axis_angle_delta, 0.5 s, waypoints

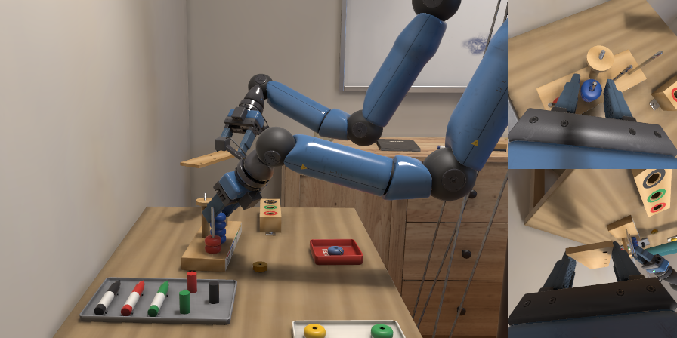R 570 -344 924, 43 55 -71, -79 62 0, 58. L 626 -3 859, 47 -52 -72, -75 -67 0, 41. Base. Camera 684 1135 1213, -11 -97 -22, -99 12 0

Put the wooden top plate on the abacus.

right position: 0.9 4.1 0.0; rotation: 0.80 -0.32 0.52 0.4; gripper: 4.6
left position: -1.4 1.6 2.9; rotation: -0.07 0.02 -1.00 0.5
base: 0.0 0.0 0.0
